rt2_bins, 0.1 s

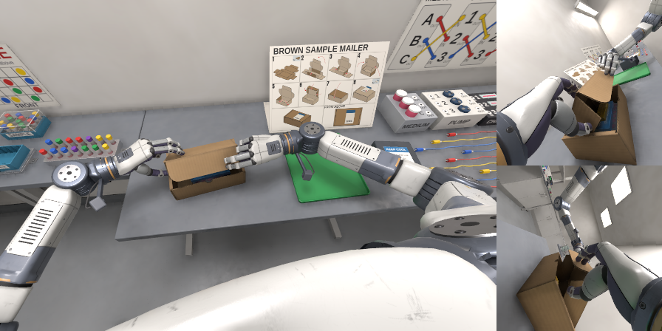R 476 -106 116, 44 72 -54, -42 70 58, 57, tips 14 11 124, 24 82 125, 6 83 125, -10 42 61, -22 40 55. L 527 71 122, 11 -69 -71, -24 68 -69, 66, tips 14 -6 124, 23 -87 126, 7 -87 126, -10 -40 66, -21 -39 60. Base. Head -19 55. Camera 119 -23 613, 55 -18 -82, -32 -95 0

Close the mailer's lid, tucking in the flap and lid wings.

0 127 128 124 135 130 121 87 128 127 128 128 128 128 128 128 128 128 128 128 128 128 128 127 128 124 122 126 127 53 129 130 128 128 126 128 128 128 128 128 128 128 128 128 128 128 128 128 128 128
